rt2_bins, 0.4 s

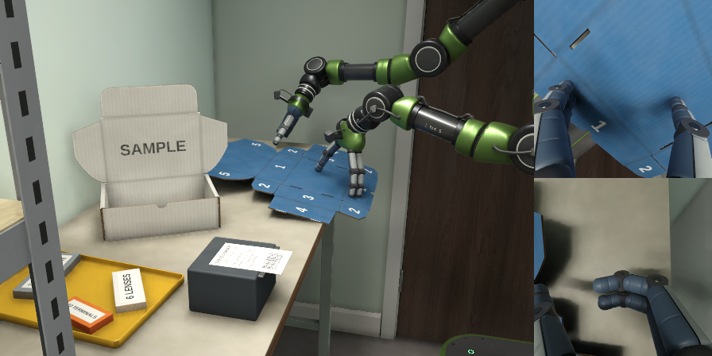R 769 -259 831, 47 9 -88, 9 -99 -5, 66, tips 0 -104 126, 12 -21 112, -12 -21 112. L 548 27 817, 24 5 -97, 72 -68 14, 126, tips 0 76 145, 12 -74 146, -12 -75 147. Base. Camera 371 1319 1279, 25 -91 -33, -96 -27 0

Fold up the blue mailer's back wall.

0 107 138 110 146 135 129 121 128 128 128 128 128 126 128 128 126 127 128 128 127 119 127 0 128 128 128 128 128 128 128 129 128 128 128 128
